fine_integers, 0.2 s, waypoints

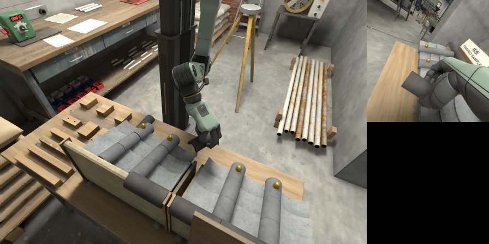R 361 -452 195, 2 -1 -100, 95 -31 2, 46, tips 19 23 149, 31 88 150, 9 88 149, -14 51 68. Base. Camera 557 -910 788, -38 58 -72, 81 58 3
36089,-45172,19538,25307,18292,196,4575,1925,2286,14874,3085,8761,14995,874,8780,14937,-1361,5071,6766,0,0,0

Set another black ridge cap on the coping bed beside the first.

33973,-49787,21723,26657,16246,173,3091,2049,4393,14462,2960,7655,14794,827,7755,14654,-1359,5074,6758,2,0,3
